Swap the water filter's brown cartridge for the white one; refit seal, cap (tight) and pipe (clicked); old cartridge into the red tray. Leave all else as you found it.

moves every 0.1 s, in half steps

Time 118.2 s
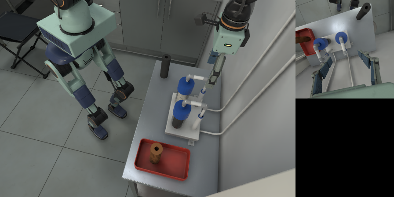C557 R553617351500600500525500597099e481524396

R499534503497498499460
R501544502497498499460
R501538502499500498460
R498526501500500500471
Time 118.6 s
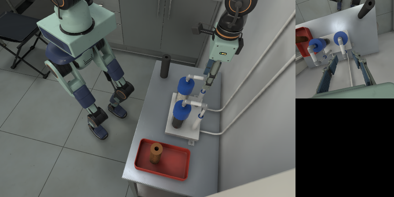C557 R554625352501600499524501597049e482526396

R498510501
hold
hold
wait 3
R500500500499500498466
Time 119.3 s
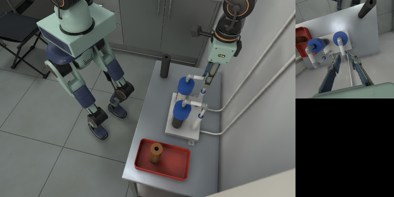C557 R553626352500600499524501597034e482526395

hold
R500500500500500500500
hold
hold
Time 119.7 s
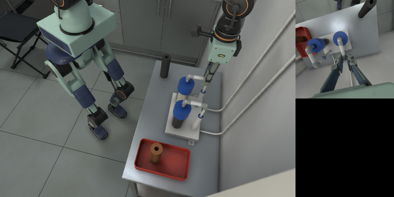C557 R553626352501600498524501597014e482526396

hold
hold
R501502497503500501500
R501506497504502502500
R501512497
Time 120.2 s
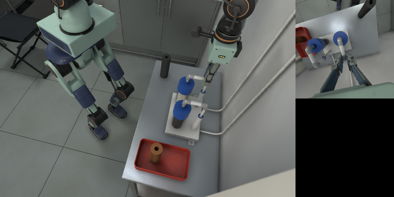C557 R553626351500600500525500597014e483527395

R500518500
R500522500
R500524500
R500524500
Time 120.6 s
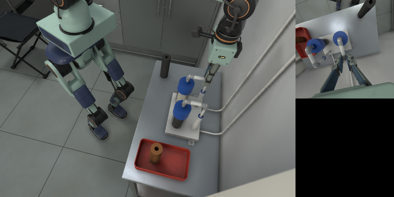C557 R554626351500600500525500597014e483527394

hold
hold
R500516500
R500508500
